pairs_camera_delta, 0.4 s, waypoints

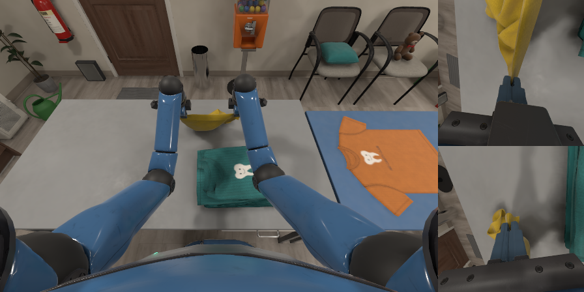R 83 -150 813, -1 25 97, 2 97 -25, 4. L -161 -142 808, -1 24 97, 1 97 -24, 4. Base. Head 0 56. Camera 1551, 0 -56 -83

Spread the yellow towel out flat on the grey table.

R: position x=+0 y=-11 z=-16 rotation rx=+0.0 ry=+0.0 rz=+0.1 grip=-4 | L: position x=+0 y=-10 z=-16 rotation rx=+0.2 ry=+0.0 rz=+0.0 grip=-3 | base forward=+0 left=+0 turn_left=+0.0 | head pan=-0.1 tilt=+0.1
